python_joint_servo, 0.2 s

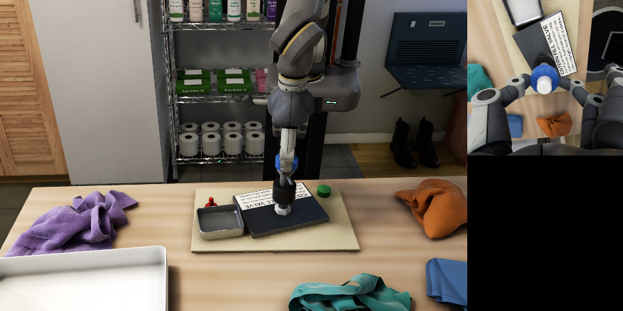R joints -12 19 -20 103 -12 71 151, 567 -36 186, -2 1 -100, -100 2 2, 45, tips 0 -36 175, 30 106 170, 0 32 177, -30 106 171. Torso joints 694. Camera 1445 -56 749, -83 -10 -54, -12 99 1
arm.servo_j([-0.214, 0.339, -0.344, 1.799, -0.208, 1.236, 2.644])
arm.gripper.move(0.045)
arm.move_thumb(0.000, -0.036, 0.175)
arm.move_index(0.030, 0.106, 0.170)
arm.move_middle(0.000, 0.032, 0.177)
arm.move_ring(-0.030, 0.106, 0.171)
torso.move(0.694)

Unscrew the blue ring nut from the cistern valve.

arm.servo_j([-0.162, 0.332, -0.270, 1.802, -0.257, 1.227, 2.229])
arm.gripper.move(0.030)
arm.move_thumb(0.000, -0.005, 0.164)
arm.move_index(0.030, 0.098, 0.175)
arm.move_middle(0.000, -0.011, 0.158)
arm.move_ring(-0.030, 0.100, 0.175)
